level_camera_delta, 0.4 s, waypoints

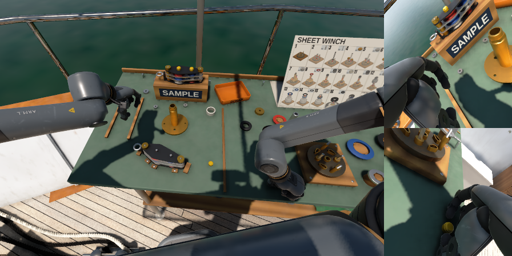R 311 611 186, 0 100 0, 94 0 -35, 15, tips 17 25 107, 26 68 109, 6 44 75, -13 40 67. L -228 489 435, -2 100 0, -24 -1 -97, 19, tips 17 -22 108, 26 -71 109, 6 -44 75, -13 -40 67. Base. Head -10 54. Camera 610, 0 81 59, 100 0 0

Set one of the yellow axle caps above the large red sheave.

R500499499500500500492t500505500i500493500m500500500r500500501 L500500500t500500500i500500500m500500500r500500500 B500500500
